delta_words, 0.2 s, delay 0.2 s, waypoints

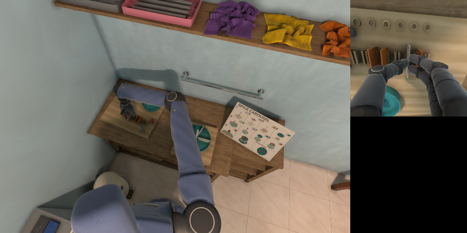R -378 1312 734, -6 100 3, -92 -6 39, 0, tips 0 -11 176, 15 10 177, -15 10 178. Base. Camera 1371, 0 88 48, 100 0 0

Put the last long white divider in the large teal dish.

R right 10 up 30 tipaway 0t500510496i500492497m500492497 B500500500
